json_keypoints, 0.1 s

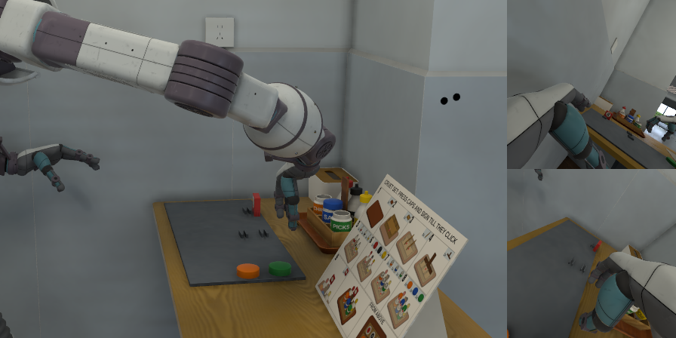R 612 -468 107, 1 0 -100, 57 82 0, 68, tips 21 14 153, 33 102 154, 9 103 155. L 372 115 136, 35 -85 -38, -92 -25 -29, 119, tips 21 14 152, 30 -130 154, 6 -130 154. Base. Camera -662 -1641 672, 68 69 -25, 72 -70 2
{"right": {"points": [611.8, -467.3, 227.4, 587.4, -504.0, 107.4, 637.5, -431.3, 107.4], "thumb": [21.3, 13.7, 153.0], "index": [33.3, 102.2, 154.3], "middle": [8.9, 102.7, 154.7]}, "left": {"points": [329.5, 217.4, 182.1, 307.7, 97.4, 116.2, 436.1, 132.5, 156.3], "thumb": [21.4, 13.5, 151.9], "index": [29.9, -129.7, 153.6], "middle": [5.8, -130.2, 154.5]}, "base": [0.0, 0.0, 0.000]}

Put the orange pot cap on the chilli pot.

{"right": {"points": [552.6, -478.0, 216.4, 527.9, -514.5, 96.4, 576.8, -441.0, 96.4], "thumb": [21.4, 13.9, 153.0], "index": [33.5, 103.0, 154.3], "middle": [8.8, 102.6, 154.7]}, "left": {"points": [329.5, 217.5, 180.9, 307.5, 97.5, 114.9, 436.0, 132.6, 154.8], "index": [29.9, -129.6, 153.6], "middle": [5.8, -130.1, 154.5]}, "base": [0.0, -0.1, 0.000]}
